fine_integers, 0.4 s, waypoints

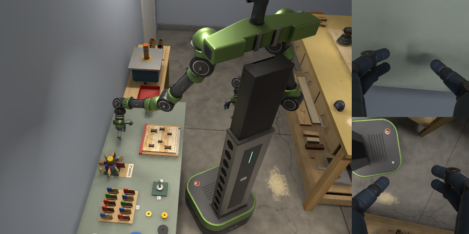R 199 -94 143, 19 19 -96, 98 -3 19, 62, tips 0 -41 146, 12 38 146, -12 38 146. L 387 625 60, 3 2 -100, -87 49 -2, 59, tips 0 39 145, 12 -38 146, -12 -38 146. Base. Camera -903 843 1575, 62 -30 -73, -42 -91 1
19906,-9431,14342,-22081,-21892,-4328,6186,0,-4051,14559,1151,3849,14645,-1151,3841,14627,38748,62487,5998,-15632,26799,54,5945,0,3889,14522,1151,-3778,14639,-1152,-3754,14642,0,0,0

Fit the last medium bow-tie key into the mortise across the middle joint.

19922,-9396,14339,-22085,-21895,-4316,6214,0,-3991,14480,1151,3850,14650,-1151,3889,14631,39641,67198,4961,-15630,26795,297,5957,0,3887,14502,1152,-3784,14622,-1151,-3780,14630,1,2,1
